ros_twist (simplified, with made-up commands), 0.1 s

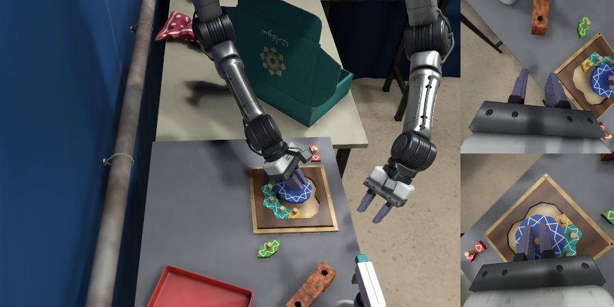R 354 49 74, 36 54 -76, 83 -55 0, 11. L 484 201 123, 43 -48 -77, -75 -66 0, 32. Base. Camera 1063 -152 997, -66 2 -75, 3 100 0

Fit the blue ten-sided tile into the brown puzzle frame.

right_twist: {linear: {x: 0.005, y: 0.008, z: -0.056}, angular: {x: 0.00, y: 0.00, z: 0.00}}
right_gripper: {position: 0.000}
left_twist: {linear: {x: 0.000, y: 0.000, z: 0.000}, angular: {x: 0.00, y: 0.00, z: 0.00}}
left_gripper: {position: 0.032}
cmd_vel: {linear: {x: 0.000, y: 0.000}, angular: {z: 0.00}}
